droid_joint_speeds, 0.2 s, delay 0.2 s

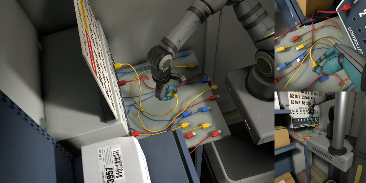R joints 73 50 83 110 -50 69 9, 401 -49 973, -56 -14 -82, 77 28 -57, 5, tips 12 26 105, 13 49 106, 5 38 52. Torso joints 578. Base. Camera 509 484 1883, 2 -55 -84, -96 23 -17

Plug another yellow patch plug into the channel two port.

[0.04, 0.38, 0.30, -0.03, -0.01, -0.06, -0.91, 1.00, 0.000, 0.000, 0.000, 0.000, 0.000, 0.000, 0.000, 0.000, 0.000, -0.001, 0.000, 0.000, 0.00]
